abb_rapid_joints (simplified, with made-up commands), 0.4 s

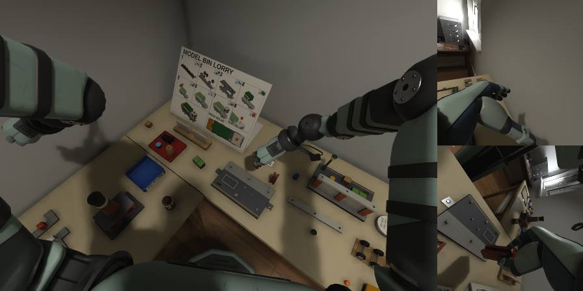R joints 122 3 -2 99 -46 -27 -125, 463 -82 1000, 35 25 -90, -67 74 -5, 7, tips 12 26 104, 13 53 105, 5 38 53, -9 36 47. L joints 168 -1 -4 139 54 -9 143, 361 452 1242, 66 55 -51, 72 -65 24, 81, tips 13 10 103, 18 -89 104, 3 -89 105, -11 -90 102. Torso joints 844. Base. Head 8 56. Camera 125 10 1565, 55 7 -83, 13 -99 0
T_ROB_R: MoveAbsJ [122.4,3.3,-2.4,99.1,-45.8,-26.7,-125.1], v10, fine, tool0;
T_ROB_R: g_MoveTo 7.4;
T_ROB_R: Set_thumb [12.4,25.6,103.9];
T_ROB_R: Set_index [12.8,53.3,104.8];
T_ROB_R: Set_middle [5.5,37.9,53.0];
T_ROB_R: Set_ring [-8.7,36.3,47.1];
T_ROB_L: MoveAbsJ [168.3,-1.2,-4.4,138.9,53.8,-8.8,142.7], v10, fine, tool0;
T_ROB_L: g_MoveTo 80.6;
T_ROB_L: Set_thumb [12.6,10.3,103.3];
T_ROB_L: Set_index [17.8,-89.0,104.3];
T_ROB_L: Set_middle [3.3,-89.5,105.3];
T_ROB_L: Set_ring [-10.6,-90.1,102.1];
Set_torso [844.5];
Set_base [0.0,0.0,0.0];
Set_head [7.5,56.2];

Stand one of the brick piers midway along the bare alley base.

T_ROB_R: MoveAbsJ [114.5,-1.1,-2.7,90.6,-48.1,-34.7,-133.3], v150, fine, tool0;
T_ROB_R: g_MoveTo 0.0;
T_ROB_R: Set_thumb [13.0,35.5,100.9];
T_ROB_R: Set_index [14.8,44.5,102.4];
T_ROB_R: Set_ring [-8.7,36.4,47.1];
Set_base [-0.2,0.1,0.0];
